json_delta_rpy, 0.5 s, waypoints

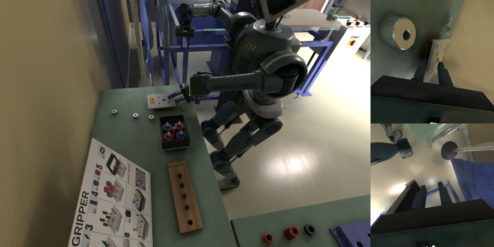R 317 -370 183, 0 1 -100, 97 -25 -1, 30. L 438 -61 31, 92 2 -40, 40 2 92, 29. Base. Camera 530 766 728, -15 -67 -73, -99 17 4

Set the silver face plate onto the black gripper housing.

{"right": {"position": {"x": 0.0, "y": 0.0, "z": -0.1}}, "left": {"position": {"x": -3.9, "y": -0.3, "z": 22.0}, "rotation": {"roll": 0.3, "pitch": -12.0, "yaw": -0.1}, "grip": 0.00}}
